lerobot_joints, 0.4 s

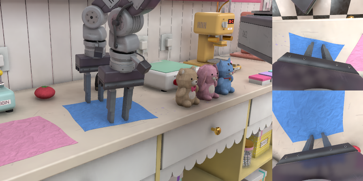R joints 12 78 55 -5 44 51, 557 -310 14, 5 -7 -100, 86 52 0, 32. L joints -38 75 62 7 33 -26, 462 -150 15, 9 -15 -98, 86 51 0, 32. Torso joints 765. Camera 376 617 313, 5 -96 -28, -100 -5 2
{"right_j1.pos": 12.0, "right_j2.pos": 77.7, "right_j3.pos": 54.8, "right_j4.pos": -5.2, "right_j5.pos": 43.9, "right_j6.pos": 50.6, "right_grip.pos": 29, "left_j1.pos": -38.2, "left_j2.pos": 74.9, "left_j3.pos": 62.3, "left_j4.pos": 6.5, "left_j5.pos": 33.4, "left_j6.pos": -26.1, "left_grip.pos": 29, "t1.pos": 765.5}

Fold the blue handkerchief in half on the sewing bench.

{"right_j1.pos": 12.0, "right_j2.pos": 78.6, "right_j3.pos": 53.6, "right_j4.pos": -5.2, "right_j5.pos": 44.4, "right_j6.pos": 50.6, "right_grip.pos": 20, "left_j1.pos": -38.2, "left_j2.pos": 75.8, "left_j3.pos": 61.1, "left_j4.pos": 6.5, "left_j5.pos": 33.8, "left_j6.pos": -26.1, "left_grip.pos": 20, "t1.pos": 764.8}
